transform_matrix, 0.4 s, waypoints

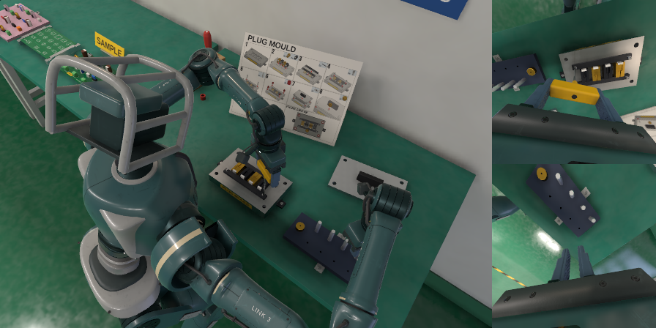R 381 -401 183, -1 0 -100, 97 -24 -1, 16. L 349 -85 160, 5 -2 -100, 16 99 -1, 75. Base. Camera -48 -517 944, 37 49 -79, 82 -57 2
right matrix: 0.242 0.970 -0.008 0.381 0.970 -0.242 -0.004 -0.401 -0.006 -0.007 -1.000 0.183; gripper: 0.016
left matrix: -0.986 0.157 0.050 0.349 0.156 0.988 -0.023 -0.085 -0.052 -0.015 -0.999 0.160; gripper: 0.075
base: 0.000 0.000 0.000

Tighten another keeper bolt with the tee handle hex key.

right matrix: 0.242 0.970 -0.010 0.381 0.970 -0.242 0.001 -0.401 -0.002 -0.010 -1.000 0.182
left matrix: -0.703 -0.710 0.032 0.348 -0.710 0.704 0.029 -0.081 -0.043 -0.002 -0.999 0.161; gripper: 0.066
base: 0.000 0.001 -0.001
